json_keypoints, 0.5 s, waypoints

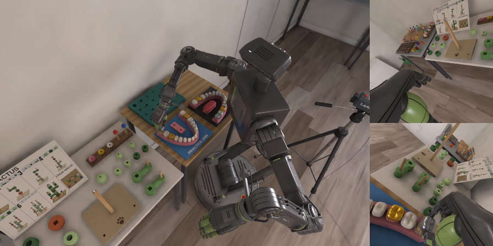R 478 -122 84, -1 1 -100, 75 66 0, 16, tips 14 25 124, 16 68 125, 7 45 63, -10 43 56, -22 41 51. L 334 487 327, 0 0 -100, -100 0 0, 96, tips 15 12 123, 21 -106 124, 4 -106 125, -13 -107 122, -28 -104 102. Base. Camera 487 647 1124, -12 -59 -80, -98 18 1
{"right": {"points": [478.6, -123.0, 203.6, 464.0, -133.5, 83.6, 491.1, -110.0, 83.6], "thumb": [14.5, 25.5, 123.9], "index": [15.6, 68.1, 125.1], "middle": [6.8, 44.7, 62.8], "ring": [-10.0, 43.4, 55.7], "little": [-21.8, 41.4, 50.8]}, "left": {"points": [334.7, 486.9, 446.9, 276.4, 486.7, 327.1, 392.4, 486.7, 326.8], "thumb": [15.0, 12.0, 123.1], "index": [21.1, -105.6, 124.2], "middle": [4.0, -106.2, 125.3], "ring": [-12.6, -106.9, 121.5], "little": [-28.2, -104.4, 102.2]}, "base": [0.0, 0.0, 0.000]}

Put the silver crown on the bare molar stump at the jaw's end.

{"right": {"points": [477.4, -123.6, 194.2, 469.2, -129.0, 74.1, 484.9, -115.2, 74.2], "thumb": [15.4, 35.9, 121.7], "index": [16.2, 58.0, 122.7], "ring": [-10.1, 43.7, 55.5], "little": [-21.4, 41.4, 50.9]}, "left": {"points": [334.7, 486.8, 447.0, 276.5, 486.6, 327.2, 392.5, 486.6, 326.9]}}
